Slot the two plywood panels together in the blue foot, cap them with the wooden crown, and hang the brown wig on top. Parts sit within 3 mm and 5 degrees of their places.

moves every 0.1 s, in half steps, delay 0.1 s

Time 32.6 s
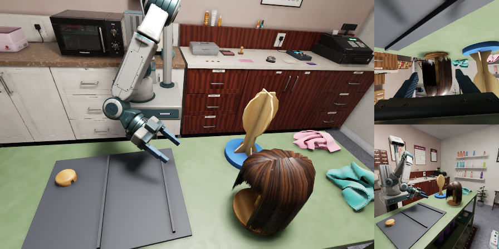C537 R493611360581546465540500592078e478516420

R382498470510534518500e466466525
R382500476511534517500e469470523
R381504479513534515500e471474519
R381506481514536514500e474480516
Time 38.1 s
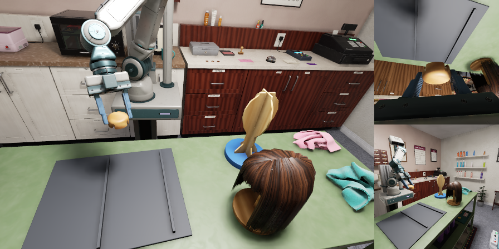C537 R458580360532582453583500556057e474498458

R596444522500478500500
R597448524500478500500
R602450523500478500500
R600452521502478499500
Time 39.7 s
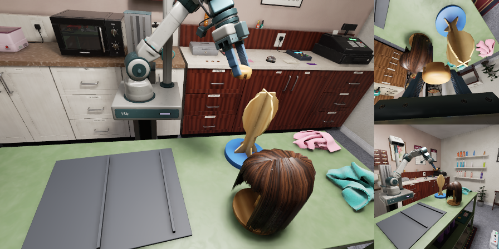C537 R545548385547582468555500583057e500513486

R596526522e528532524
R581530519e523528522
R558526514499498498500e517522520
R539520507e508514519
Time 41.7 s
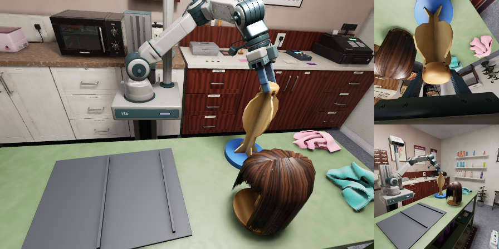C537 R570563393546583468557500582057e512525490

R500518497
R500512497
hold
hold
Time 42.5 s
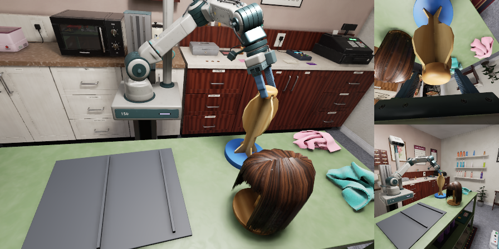C537 R570566393547583468557500582080e512525491

hold
R494492499
R490474503
R484454508
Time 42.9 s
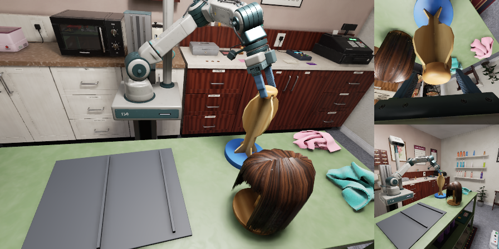C537 R570565393546583468557500582080e512526491

R480440511e474476522
R480438511e475478520
R486442509e477480516
R490454503
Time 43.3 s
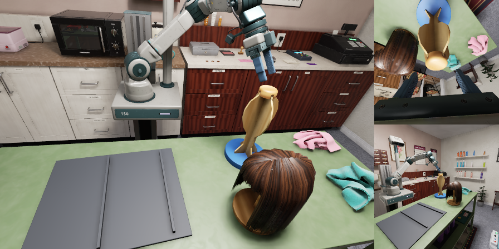C537 R566552396546583468557500582080e508522492

R494468502
R496482501
hold
hold
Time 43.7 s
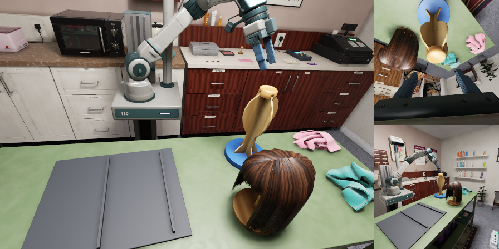C537 R564546397546583468557500582080e506519492

hold
hold
B501500501
B509500505
B522500511
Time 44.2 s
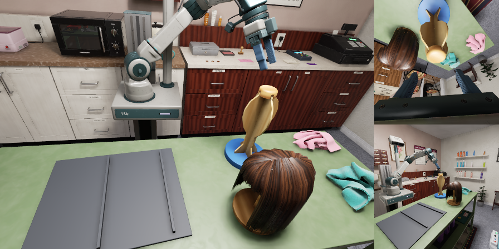C537 R565546397546583468557500582080e506519492

B532500516
R501504492 B531500515
B518500510
hold
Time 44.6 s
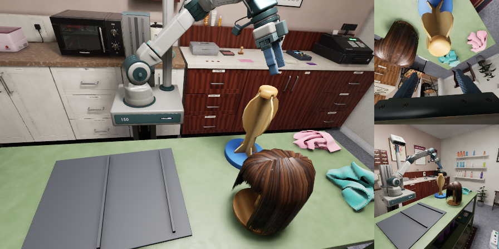C537 R570546389547583470553500585080e507519483

hold
hold
hold
hold
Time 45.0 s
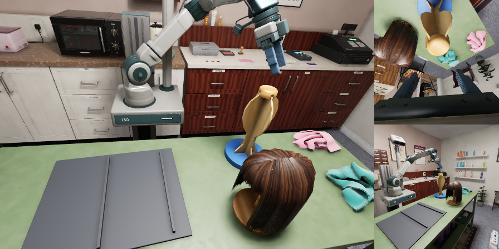C537 R570546390548583470553500585080e507519483

hold
R473508496499496498460
R447516495498492494460
R420522494495488491460e445466537
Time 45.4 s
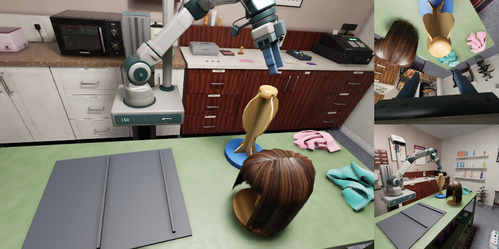C537 R567546390549582470552500586056e506518483

R407528488495486491473e440464531
R405538482495484491500e437460518
R407544475497484490500e425450500
R411552467497484490500e424450483
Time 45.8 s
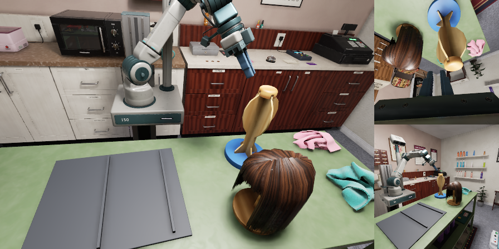C537 R548552388558577473542500591014e495510486

R417558459495486491500e431456463
R431568451495486491500e439460444
R444572445497484490500e439462423
R460568445498486491500e450474420
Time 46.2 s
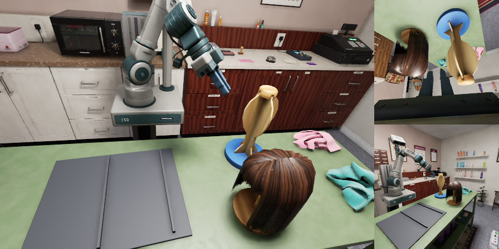C537 R532565379567571478532500595014e480499475

R474558449498490494500e478490435
R483554454498490494500e522508451
R491556451498490494500e550520451
R494560443498490494500e554528443
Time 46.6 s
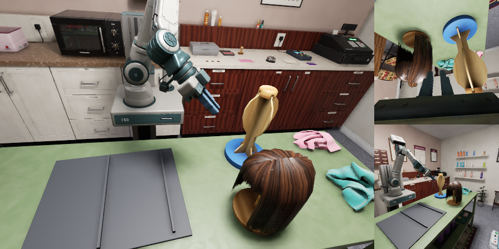C537 R526576370573566483523500597014e476497457

R497560443499490493500e549532434
R502566436498488491500e550544420
R508574428498486488500e550556407
R516578422498484488500e542566400
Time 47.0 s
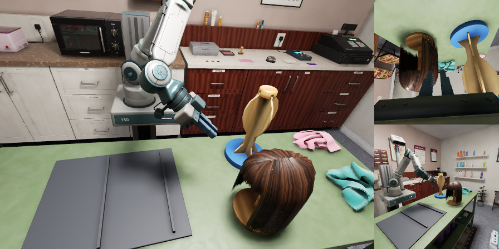C537 R526589358578562488515500599014e492507439

R522576423499486486500e531570405
R527574426499486486500e521572413
R528574427498486488500e514572419
R531566433500486490500e505566431
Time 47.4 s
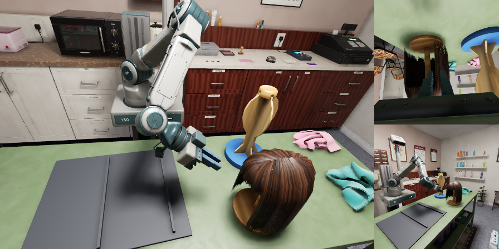C537 R531605342584554497503500600014e500525415

R528556443500488490500e500556446
R523540455499492493500e498538466
R516528469499496496500
R509514482
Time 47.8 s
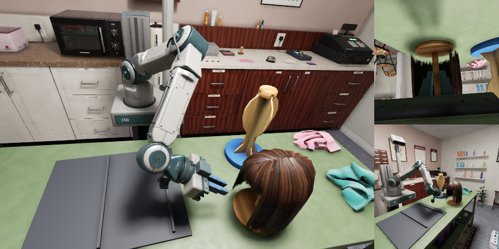C537 R537615332587549504495500600014e501541400

hold
R500502497500500500500
R502502499
R503504497
R516508494500494500500
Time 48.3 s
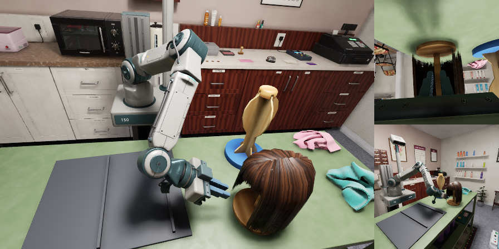C537 R538616331587548505495500600014e501543398

R528514490500486500500
R538518487502482499500
R545520489502482499500
R549520493499486498500
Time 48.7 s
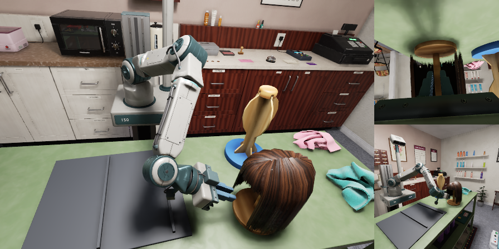C537 R543618329587548512486500599014e501548395

R548520499499492498500e518512509
R547518503
R545516504
R537512504
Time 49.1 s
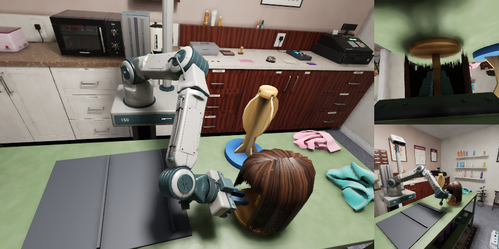C537 R553621330586548518479500598014e503554394

R528506503500500500540
R517504502500500500540
R507504499500500500540
R502504496500500500540
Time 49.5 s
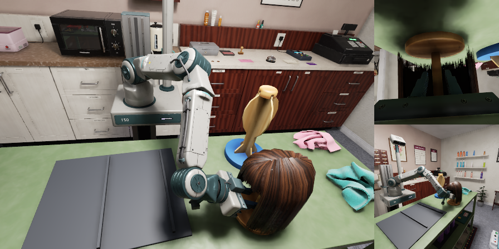C537 R559622331586547518479500598050e505555395

R500502497500500500540
R500502497501500502530
hold
hold
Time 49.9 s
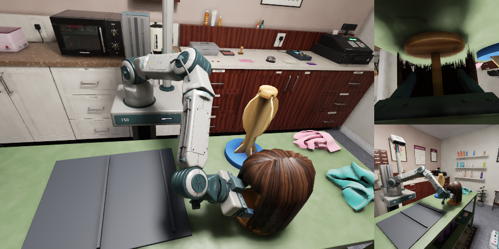C537 R559622331586548518479500598087e505555395

hold
hold
hold
R502504499
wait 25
Re495476507
Re477462498
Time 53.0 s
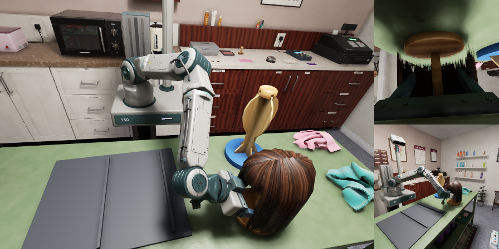C537 R559622331586548518479500598088e505555396

Re461452491
Re453450487
R500506497e452456485
Re449458485
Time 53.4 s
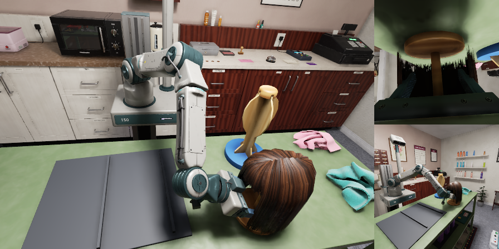C537 R559622331586548518479500598088e498550392

Re449462485
Re447466486
Re446472485
Re445474486
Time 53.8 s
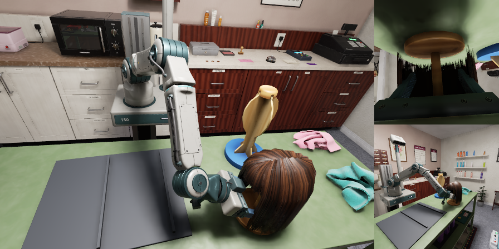C537 R559622331586548518480500598088e488546387

Re446478485
Re448482484
R500506497500500497500e443484485
R500498497e446484488
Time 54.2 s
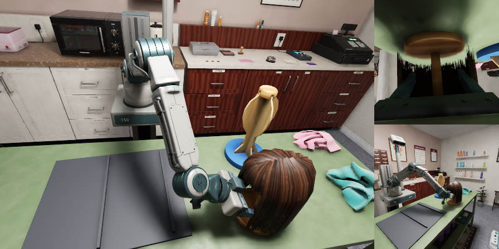C537 R559622331586548518479500598088e477545382

R499476496e457470502
R499446496e476452518
R500422497e486438530
R500410497
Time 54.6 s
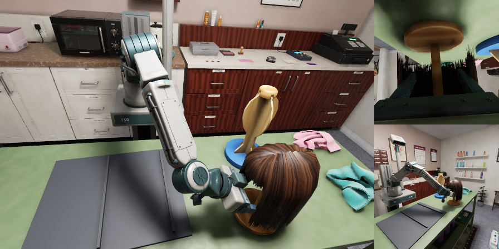C537 R559615331586548518479500598088e469543380

R502400496
R502394496
R500394497
R500396497
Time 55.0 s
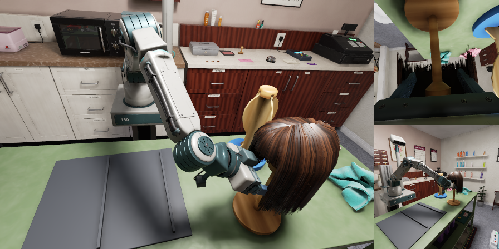C537 R559593331586548518479500598088e468532386

R500396497500500500500
R506396501
R512398511
R519402520502504499500
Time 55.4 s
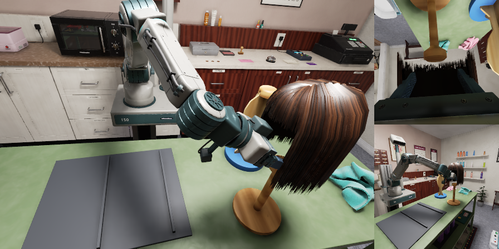C537 R560570332586548518480500598088e467524392

R525406531500512500500e500434572
R529412536499522498500e497426588
R531422537499530498500
R528434534500536500500
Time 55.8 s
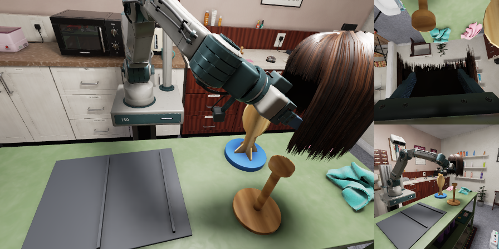C537 R565551339588548508491500600088e468514403

R525442534500538500500
R526446538500536500500
R526450541500536500500
R526452544500536500500
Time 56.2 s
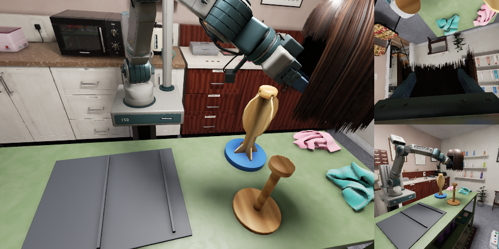C537 R570538348586548484518500598088e466503421

R525456549499536498500
R521460550499536498500
R518468550500534500500
R516474551500532500500
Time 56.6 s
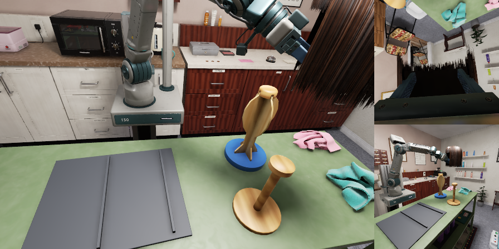C537 R575529359579548462544500590088e466497437

R514482551500532500500
R511486551499530498500
R508494550500530500500
R505502553500530500500
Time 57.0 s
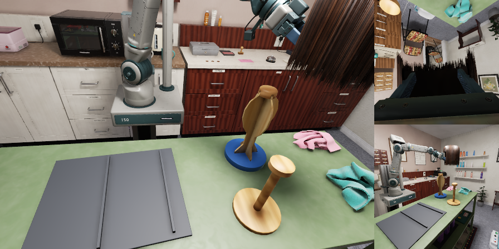C537 R578525371569548445562500578088e466495449

R502510556500532500500
R497520559500534500500
R490528560500538500500
R485540557500538500500
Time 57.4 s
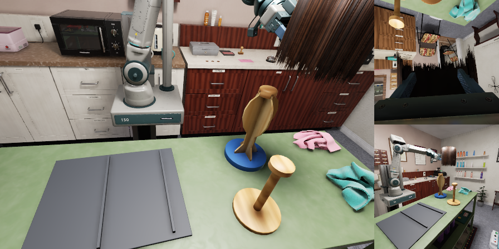C537 R577528383554549431579499561088e467494458

R482546554497538500500
R476552546498536501500
R476552540500534500500
R477548532500528500500
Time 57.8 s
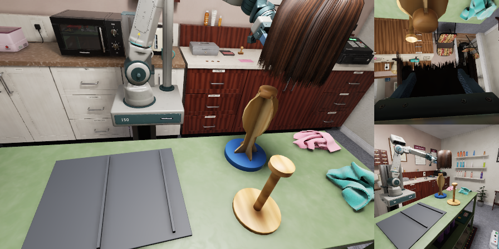C537 R572537395534548419592499538088e470495464

R481542524500522500500
R484532516501518502500e509506521
R489524509501514502500
R497514505
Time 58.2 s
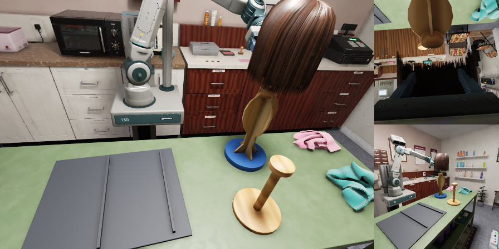C537 R569544400521549415597499523088e474496468

hold
hold
hold
hold
hold
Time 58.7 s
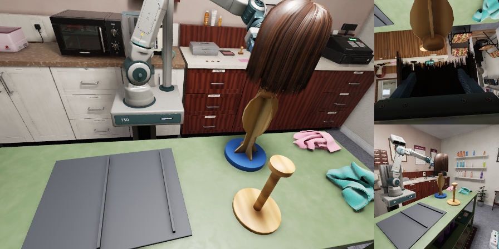C537 R568545400519549415598499521088e475497469

hold
hold
R497524497496500501500
R495548497492500499500
R497570497
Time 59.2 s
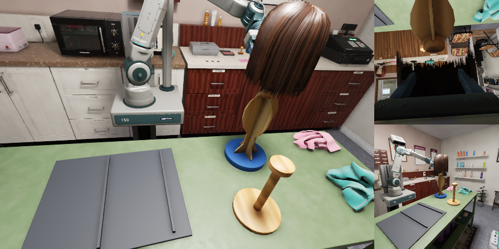C537 R568548400519547414598500521088e475497470

R500582497
R499592496
R500598497
R499598498
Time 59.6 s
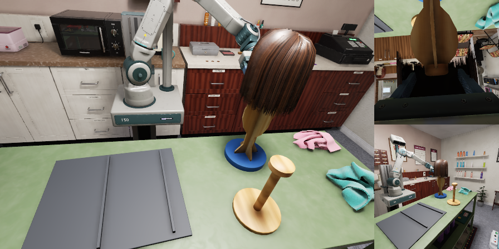C537 R568565400519545413598500521088e481500473

R500596500e538524531
R502594499
R502588499
R500578497
